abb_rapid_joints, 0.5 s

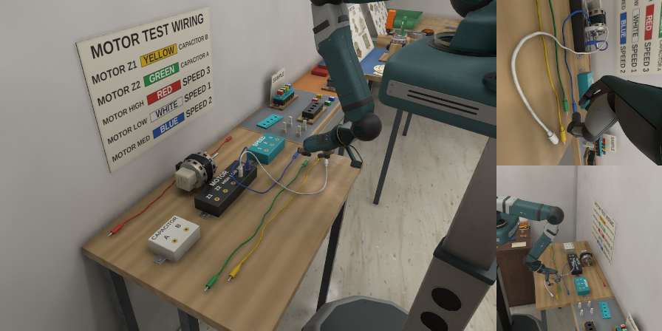R joints 4 89 126 -86 -49, 387 -37 889, 35 -48 -80, 83 56 3, 9, tips 17 30 106, 18 64 108, 6 44 74. Torso joints 925. Camera -113 794 1492, 57 -60 -56, -72 -69 0
MoveAbsJ [3.6,89.4,125.6,-86.3,-49.4], vmax, fine, tool0;
g_MoveTo 8.6;
Set_thumb [17.5,30.2,106.2];
Set_index [17.6,64.2,107.6];
Set_middle [6.3,43.5,74.1];
Set_torso [925.2];

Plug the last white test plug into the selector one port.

MoveAbsJ [13.4,88.9,124.5,-79.5,-43.5], vmax, fine, tool0;
g_MoveTo 8.7;
Set_thumb [17.8,30.1,105.9];
Set_index [17.6,64.1,107.6];
Set_middle [6.3,43.6,73.7];
